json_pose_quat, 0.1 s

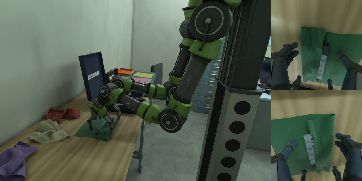R 530 -80 855, -11 4 -99, -99 -1 11, 106, tips 0 -65 144, 12 58 146, -12 58 147. L 529 63 855, -12 -5 -99, 99 1 -12, 106, tips 0 65 144, 12 -58 147, -12 -58 147. Base. Camera 219 847 1356, 15 -94 -31, -98 -18 5
{"right": {"position": [0.530, -0.080, 0.855], "rotation": [0.025, 0.708, -0.704, -0.056], "gripper": 0.106, "thumb": [0.000, -0.065, 0.144], "index": [0.012, 0.058, 0.146], "middle": [-0.012, 0.058, 0.147]}, "left": {"position": [0.529, 0.063, 0.855], "rotation": [0.025, -0.703, -0.709, 0.057], "gripper": 0.106, "thumb": [0.000, 0.065, 0.144], "index": [0.012, -0.058, 0.147], "middle": [-0.012, -0.058, 0.147]}, "base": [0.000, 0.000, 0.000]}

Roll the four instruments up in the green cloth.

{"right": {"position": [0.529, -0.078, 0.859], "rotation": [0.006, 0.707, -0.706, -0.045], "gripper": 0.104, "thumb": [0.000, -0.062, 0.146], "index": [0.012, 0.060, 0.146], "middle": [-0.012, 0.060, 0.146]}, "left": {"position": [0.526, 0.061, 0.858], "rotation": [0.009, -0.704, -0.709, 0.051], "gripper": 0.103, "thumb": [0.000, 0.060, 0.146], "index": [0.012, -0.059, 0.147], "middle": [-0.012, -0.059, 0.146]}}
